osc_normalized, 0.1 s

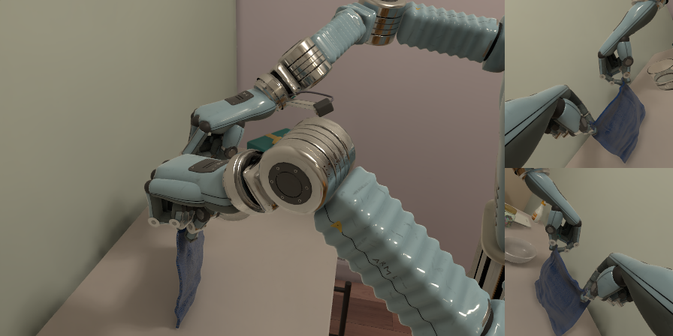R 545 319 183, 10 13 -99, 59 79 16, 0, tips 18 76 127, 18 93 127, 7 70 68, -10 64 58, -22 62 51. L 497 451 184, 16 -3 -99, -97 17 -17, 0, tips 17 -74 126, 19 -90 127, 7 -69 67, -10 -65 58, -22 -62 51. Camera 204 830 513, 40 -79 -46, -89 -45 0

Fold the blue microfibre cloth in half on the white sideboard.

[-0.056, -0.015, -0.076, -0.018, 0.017, 0.000, 0.99, 0.000, 0.000, 0.000, 0.000, 0.000, 0.000, 0.000, 0.000, 0.000, 0.000, 0.000, 0.000, 0.000, 0.000, 0.000, -0.058, -0.016, -0.079, -0.002, 0.023, -0.001, 0.99, 0.000, 0.000, 0.000, 0.000, 0.000, 0.000, 0.000, 0.000, 0.000, 0.000, 0.000, 0.000, 0.000, 0.000, 0.000]
